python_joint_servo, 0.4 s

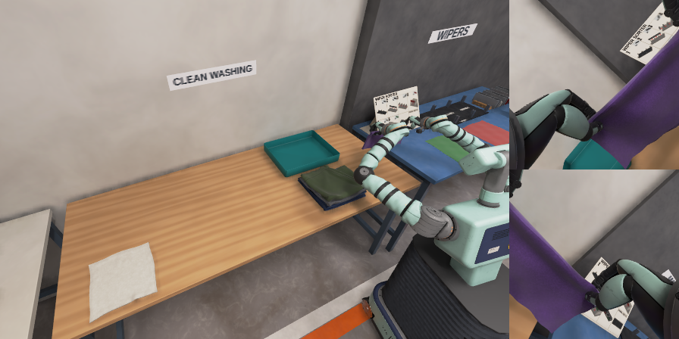R joints 101 46 -44 92 71 -105 89, 692 -99 273, 42 1 -91, 91 0 42, 1, tips 12 36 102, 14 50 105, 3 48 104. L joints 102 49 -46 93 71 -103 89, 691 107 272, 43 0 -90, -90 0 -43, 0, tips 12 -37 102, 14 -50 105, 3 -49 104. Torso joints 121. Base. Camera -318 1042 1064, 74 -18 -65, -25 -97 -2
right.servo_j([1.761, 0.810, -0.761, 1.610, 1.235, -1.825, 1.546])
right.gripper.move(0.001)
right.move_thumb(0.012, 0.036, 0.102)
right.move_index(0.014, 0.050, 0.105)
right.move_middle(0.003, 0.048, 0.104)
left.servo_j([1.774, 0.853, -0.802, 1.629, 1.247, -1.794, 1.547])
left.gripper.move(0.000)
left.move_thumb(0.012, -0.037, 0.102)
left.move_index(0.014, -0.050, 0.105)
left.move_middle(0.003, -0.049, 0.104)
torso.move(0.121)
base.move(0.000, 0.000, 0.000)

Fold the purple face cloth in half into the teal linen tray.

right.gripper.move(0.000)
right.move_thumb(0.016, 0.058, 0.090)
right.move_index(0.017, 0.032, 0.097)
right.move_middle(0.004, 0.042, 0.101)
left.servo_j([1.773, 0.853, -0.802, 1.630, 1.246, -1.794, 1.548])
left.move_thumb(0.016, -0.057, 0.091)
left.move_index(0.017, -0.032, 0.097)
left.move_middle(0.003, -0.042, 0.101)
